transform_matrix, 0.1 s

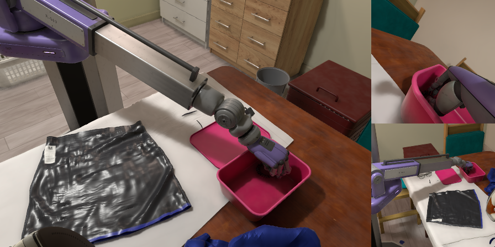R 365 879 25, 10 26 -96, 36 89 27, 9, tips 15 35 121, 23 58 122, 7 59 123, -8 28 64, -17 31 57. Camera 896 706 695, -71 -13 -69, -18 98 0
matrix: -0.926 0.364 0.102 0.365 0.378 0.890 0.255 0.879 0.002 0.275 -0.961 0.025; gripper: 0.009; thumb: 0.015 0.035 0.121; index: 0.023 0.058 0.122; middle: 0.007 0.059 0.123; ring: -0.008 0.028 0.064; little: -0.017 0.031 0.057

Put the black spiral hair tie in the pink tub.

gripper: 0.021; thumb: 0.015 0.029 0.121; index: 0.023 0.066 0.123; middle: 0.007 0.066 0.123; ring: -0.008 0.028 0.068; little: -0.017 0.031 0.061
